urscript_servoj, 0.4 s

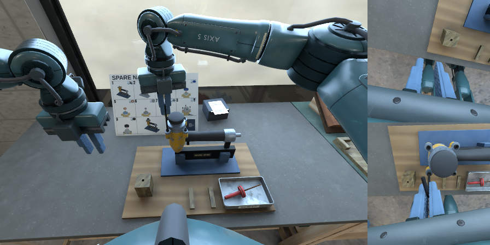R joints 102 6 -90 76 -78 94 -122, 474 30 315, -1 0 -100, 20 -98 0, 4. L joints 117 54 -107 124 -75 85 -114, 366 201 288, 1 -1 -100, -1 -100 1, 19. Torso joints 458. Base. Head -3 42. Camera 113 -4 592, 74 -4 -67, -5 -100 0
servoj([1.7870, 0.1115, -1.5795, 1.3224, -1.3600, 1.6400, -2.1264]) # right
rq_move(245) # right
servoj([2.0334, 0.9508, -1.8747, 2.1693, -1.3160, 1.4788, -1.9834]) # left
rq_move(210) # left
set_torso([0.458])
set_base([0.000, 0.000, 0.0000])
set_head([-0.0523, 0.7389])

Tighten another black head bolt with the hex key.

servoj([1.7757, 0.1131, -1.5866, 1.3284, -1.3683, 1.6285, -2.1254]) # right
rq_move(254) # right
set_base([0.000, 0.000, 0.0001])
